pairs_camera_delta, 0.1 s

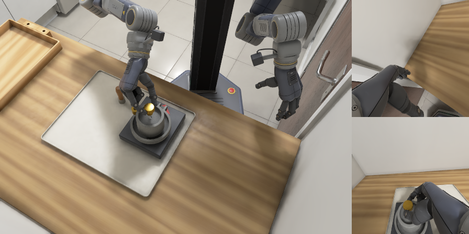R -79 -30 810, 43 79 44, -73 59 -34, 12, tips 15 28 125, 18 65 126, 7 45 63, -10 42 56, -22 42 51. L 283 -48 862, -18 35 92, -51 -83 22, 96, tips 15 11 123, 21 -104 125, 4 -104 126, -13 -105 122, -28 -103 103. Base. Camera 834, 1 -50 -87

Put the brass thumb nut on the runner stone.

R: position x=+0 y=+0 z=+0 rotation rx=+0.0 ry=+0.1 rz=+0.1 grip=-12 thumb thumb_x=+5 thumb_y=+27 thumb_z=-10 index index_x=+2 index_y=-27 index_z=-10 middle middle_x=+0 middle_y=+0 middle_z=+0 ring ring_x=+0 ring_y=+0 ring_z=+0 little little_x=+0 little_y=+1 little_z=+0 | L: position x=+0 y=+0 z=+0 rotation rx=+0.1 ry=+0.0 rz=+0.0 thumb thumb_x=+0 thumb_y=-1 thumb_z=+1 index index_x=+0 index_y=+0 index_z=+0 middle middle_x=+0 middle_y=+0 middle_z=+0 ring ring_x=+0 ring_y=+0 ring_z=+0 little little_x=+0 little_y=+0 little_z=+0 | base forward=+0 left=+0 turn_left=+0.0
